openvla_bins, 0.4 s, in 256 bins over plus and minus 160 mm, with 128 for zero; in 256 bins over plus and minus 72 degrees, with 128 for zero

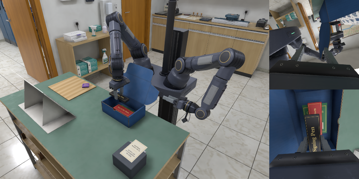R -102 42 1170, 0 85 53, -66 40 -64, 39. L 203 51 1110, -76 -35 56, -59 0 -81, 64. Base. Camera 770, 0 -85 -53

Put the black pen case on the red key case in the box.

146 155 113 128 128 128 68 128 128 128 128 128 128 149 128 128 128
